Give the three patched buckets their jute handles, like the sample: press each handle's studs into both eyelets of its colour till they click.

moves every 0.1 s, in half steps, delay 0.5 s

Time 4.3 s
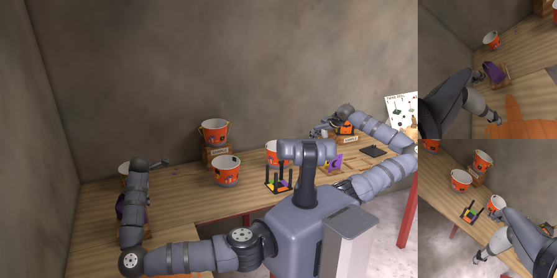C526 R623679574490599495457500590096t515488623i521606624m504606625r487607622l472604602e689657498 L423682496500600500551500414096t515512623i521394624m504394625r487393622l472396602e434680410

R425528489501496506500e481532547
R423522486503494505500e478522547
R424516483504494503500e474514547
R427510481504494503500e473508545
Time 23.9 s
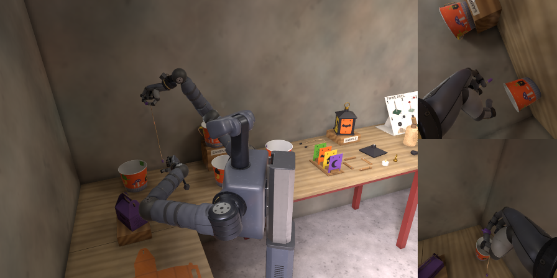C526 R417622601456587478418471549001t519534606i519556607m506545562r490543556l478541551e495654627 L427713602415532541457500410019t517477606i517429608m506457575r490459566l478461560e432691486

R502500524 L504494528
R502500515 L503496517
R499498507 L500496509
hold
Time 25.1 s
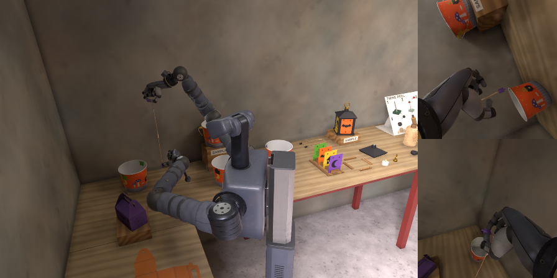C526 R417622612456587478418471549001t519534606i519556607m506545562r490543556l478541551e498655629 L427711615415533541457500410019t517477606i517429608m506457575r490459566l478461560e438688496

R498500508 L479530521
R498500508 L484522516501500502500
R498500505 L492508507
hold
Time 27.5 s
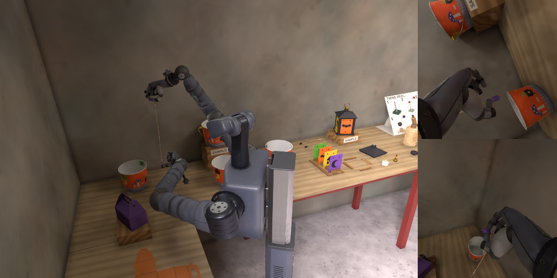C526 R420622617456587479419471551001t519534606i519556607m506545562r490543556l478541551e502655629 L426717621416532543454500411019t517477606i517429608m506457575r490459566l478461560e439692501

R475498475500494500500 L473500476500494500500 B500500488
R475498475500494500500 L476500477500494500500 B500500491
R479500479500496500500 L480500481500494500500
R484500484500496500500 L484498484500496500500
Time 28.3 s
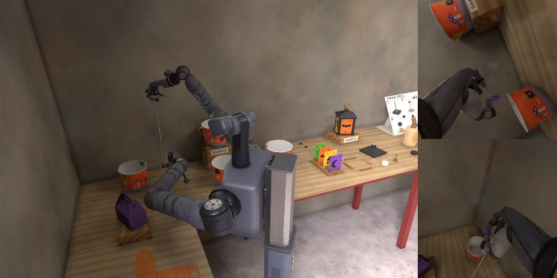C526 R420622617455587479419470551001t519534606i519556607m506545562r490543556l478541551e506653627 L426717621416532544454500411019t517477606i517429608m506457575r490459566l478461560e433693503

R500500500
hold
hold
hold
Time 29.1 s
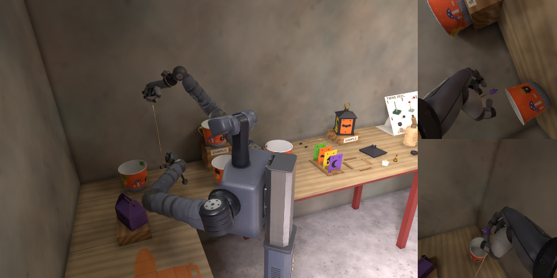C526 R417622614456587478418471549001t519534606i519556607m506545562r490543556l478541551e504652626 L423717619415532541456500410019t517477606i517429608m506457575r490459566l478461560e431693501

L488506507
L488506507
L490504506
L495502503
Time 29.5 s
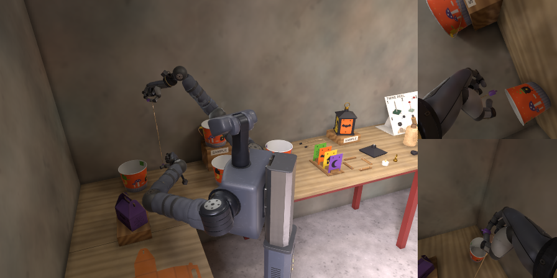C526 R417622614456587478418471549001t519534606i519556607m506545562r490543556l478541551e504652626 L423717619415532541456500410019t517477606i517429608m506457575r490459566l478461560e432693501

hold
hold
hold
hold
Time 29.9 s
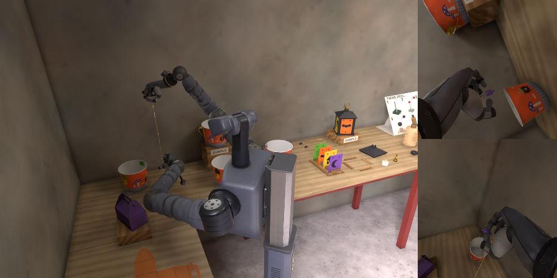C526 R417622614456587478418471549001t519534606i519556607m506545562r490543556l478541551e504652626 L420719621415532541456500410019t517477606i517429608m506457575r490459566l478461560e432694502

L500498500
hold
L502498499
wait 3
L498500501t501495500i501505500
hold
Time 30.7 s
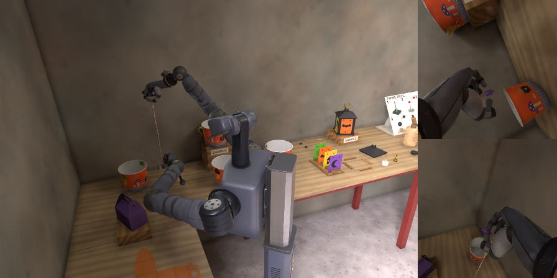C526 R417622614456587478418471549001t519534606i519556607m506545562r490543556l478541551e504652626 L419719621415532541456500410019t517477606i517429608m506457575r490459566l478461560e433694502

L499502503i501505500
Li500505500
L500500500i500505500
Lt500499500i500505500
Lt500497500i501505500
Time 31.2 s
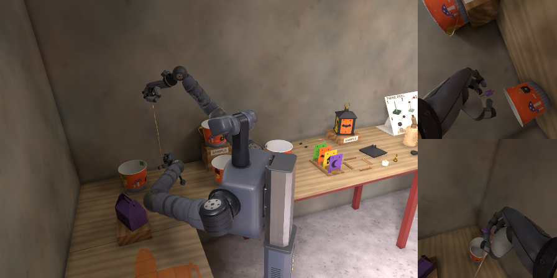C526 R417622614456587478418471549001t519534606i519556607m506545562r490543556l478541551e504652626 L420719621415532541456500410018t517476606i517429608m506457575r490459566l478461560e433694502

Lt500496500i501505500
Lt500496500i501505500
Rt499508496 Lt500496500i500505500
Lt500499500i500501500
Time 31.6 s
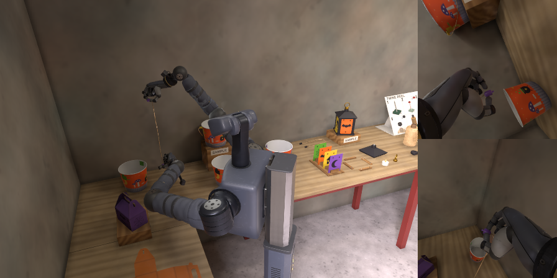C526 R417622614456587478418471549001t519534606i519556607m506545562r490543556l478541551e504652626 L419719622415532541456500410010t518472606i518436608m506457575r490459566l478461560e433694503

Lt501495497i501506496m500500498r500500498l500500498
Lt502488493i503512491m500500497r500500497l501500497
R501502497 L500498496499498498500t502483490i504517488m500500497
R502508495 L499496489497494495500i504515490m500500497r500500497l501499497
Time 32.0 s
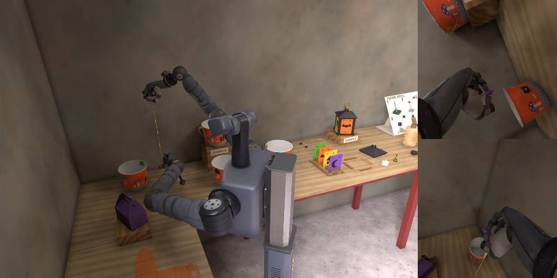C526 R417622614456587478418471549001t519534606i519556607m506545562r490543556l478541551e504652626 L419719621415532541456500410004t517468606i519442608m506457574r490459566l478461560e433694502

R504518491 L498492476497488490500t502483491i504517490m500500497r500500497
R507530484499498498500 L497488458495482482500m500500497l501500498
R510542476498496497500 L496482440493474474500m500500497r500500497l500500498
R512556468498496497500 L494476423493464467500m500500497l500500498e478480473
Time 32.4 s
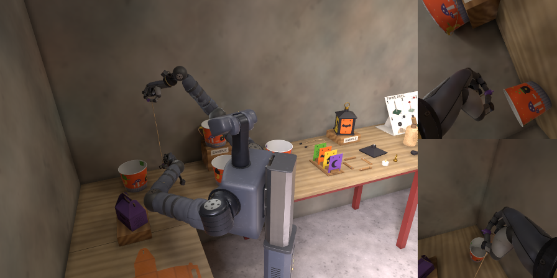C526 R417622614456587478418471549001t517534606i519556608m506545562r490543556l478541551e504652626 L419719621415532541456500410001t518466606i519444607m507457573r490459565l479461558e433694502

R514566464498496497500 L493472410496460461500e472462466
R516570463498496497500 L492470404499458457500m500500497r500499497l500499498e469448460
R516570463498496497500t502508496i502492496 L488472401501456456500e469448453
R515570462497496495500t502507496 L487472399502456455500e473466451
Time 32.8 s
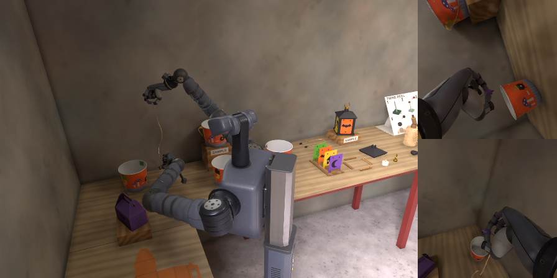C526 R418626613456587478418471549001t517534606i519556608m506545562r490543556l478541551e505655628 L419718616415540533464501407000t518466606i519445608m507457569r490460561l479460555e431692500

R515570462497496495500i501493496 L486470398507456455500m500499498r499499499l500499499e473492439
R515572462500496496500 L486474398512456456500e474506432
R515572462500496496500 L485476396515456457500
R515574462497496495500 L483478395518456458500r500499499
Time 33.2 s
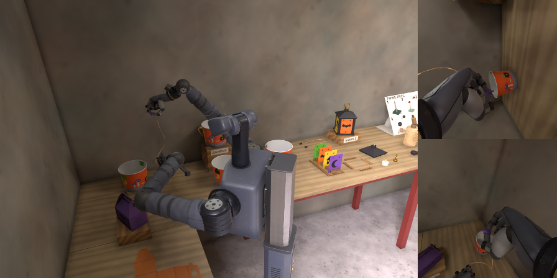C526 R421640605459588476416474547001t517534606i519556608m506545562r490543556l478541551e509664632 L418713596423564509492504400000t518466606i519445608m507456566r491459559l479460553e425685493

R515572462497494495500 L481476396521456460500
R517574461 L483478395525458463500
R517574461498496497500e521524504 L482478393529458466500e493526394
R517574461497496495500 L481480392533456468500e502526389
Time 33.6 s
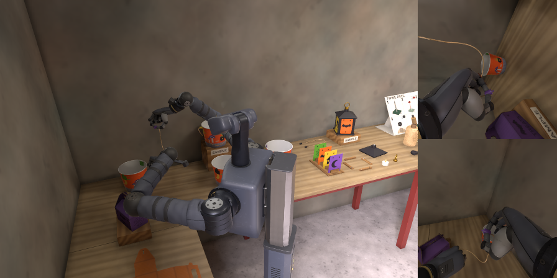C526 R424655597462589474414476545001t518534606i519556608m506545562r490543556l478541551e514671634 L416708574448585493526508404001t518466606i519445608m507456563r490458557l478459552e419682480

R515572462498496497500 L481482392534458472500e513528387
R516570463500496496500 L482484398534460474500e520530384
R514562467500496496500 L485486408532464480500
R512552473498496497500 L488488422528470484500
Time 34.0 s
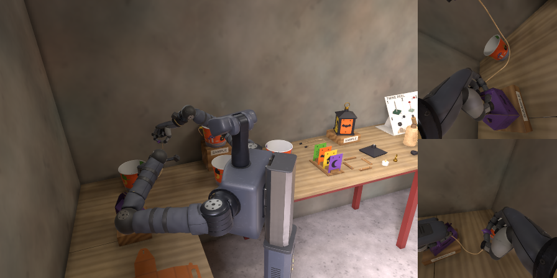C526 R428672588466589471412480542001t518534606i519556608m506545562r490543556l478541551e517679636 L414704551477597496557510418001t518466606i519445608m507455563r490457556l478458551e415687461

R509538479 L493490442522478490500
R505526488499498498500 L497494465513488495500
R503514494 L497498483507494496500
L498500492
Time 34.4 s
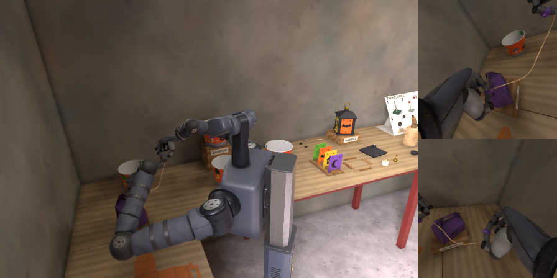C526 R432688580469590469410483540001t518534606i519556608m506545562r490543556l478541551e521685636 L411700529496598518581514443001t518466606i519445608m507455563r490457556l478458551e417693436

L499500498500498500500
hold
hold
hold
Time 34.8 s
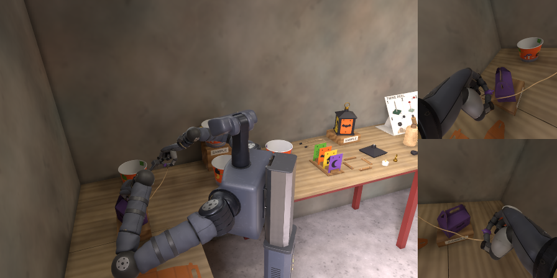C526 R434697575471590468409485538001t518534606i519556608m506545562r490543556l478541551e521688636 L409697517500594534590515460001t518466606i519445608m507455563r490457556l478458551e423696420

hold
R500500500
hold
B498500496
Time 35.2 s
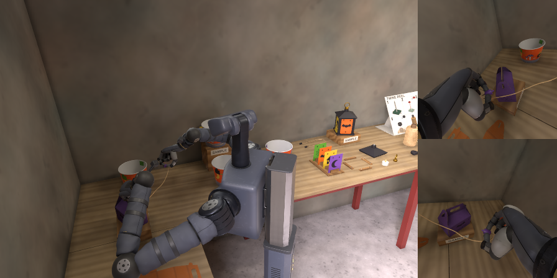C526 R434697575472590468409485538001t518534606i519556608m506545562r490543556l478541551e521689636 L409697516500594535591515462001t518466606i519445608m507455563r490457556l478458551e424696419

B495500488
B491500478
B488500468
R504498503 L504498503 B484501460
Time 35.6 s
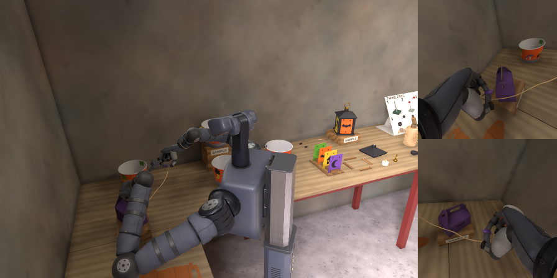C526 R434697575472590468409485538001t518534606i519556608m506545562r490543556l478541551e521689636 L409697516500594535591515462001t518466606i519445608m507455563r490457556l478458551e424696419

R504500503 B480501452
B477501445
B475501439
L502498499 B473502433
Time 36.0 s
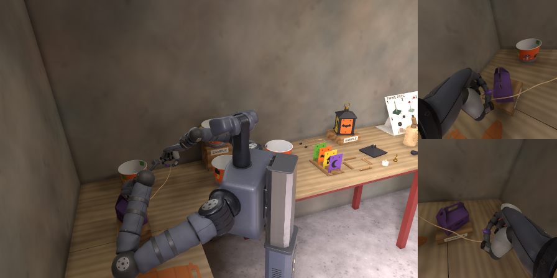C526 R438697577471590469410485541001t518534606i519556608m506545562r490543556l478541551e528689636 L411698519501594535590515459001t518466606i519445608m507455563r490457556l478458551e423696422

R502498499500502500500 L503498501500502500500 B471502428
R503498501 L503500501 B469502425
B468502422
B467503419
